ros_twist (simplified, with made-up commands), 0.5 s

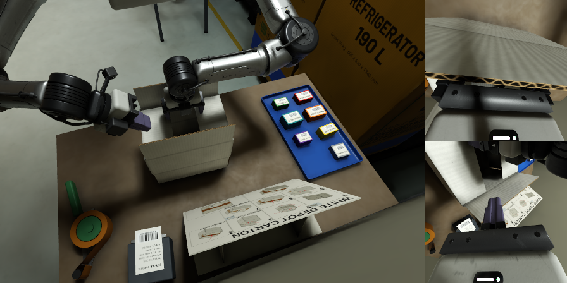R 464 -144 325, 5 67 -74, 6 74 67, 0. L 373 -28 215, -17 2 -99, 9 100 0, 94. Base. Camera 820 -102 808, -46 18 -87, 33 94 2

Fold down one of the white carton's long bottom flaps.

right_twist: {linear: {x: 0.056, y: -0.016, z: -0.042}, angular: {x: 0.00, y: 0.00, z: 0.01}}
right_gripper: {position: 0.001}
left_twist: {linear: {x: 0.000, y: 0.000, z: 0.000}, angular: {x: 0.00, y: 0.00, z: 0.00}}
left_gripper: {position: 0.094}
cmd_vel: {linear: {x: 0.000, y: 0.000}, angular: {z: 0.000}}
